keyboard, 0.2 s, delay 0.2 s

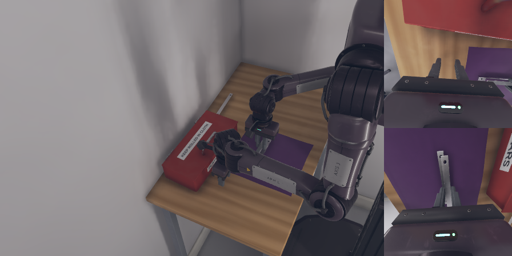R 135 1087 910, 0 100 1, -86 0 51, 14. L -10 1081 766, -9 99 5, 50 0 86, 34. Base. Camera 1130, -8 73 68, 99 11 0

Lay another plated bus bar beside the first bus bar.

R> s1 x14
